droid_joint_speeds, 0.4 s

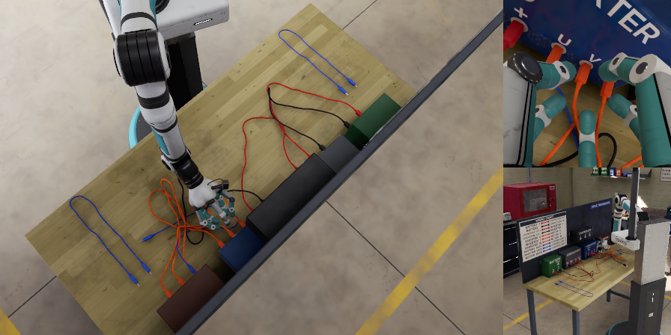R joints 10 67 108 149 50 -69, 662 0 103, 77 27 -58, 15 -96 -25, 46, tips 0 -31 147, 30 -9 147, 18 25 147, -18 25 147, -29 -10 147. Torso joints 932. Base. Camera 894 -44 1351, -27 15 -95, 37 93 4

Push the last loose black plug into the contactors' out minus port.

[0.24, -0.05, 0.00, -0.76, -0.03, 0.11, 0.71, 0.000, 0.000, 0.000, 0.000, 0.000, 0.000, 0.000, 0.000, 0.000, 0.000, 0.000, 0.000, 0.000, 0.000, 0.000, 0.000, 0.000, 0.000, 0.000]
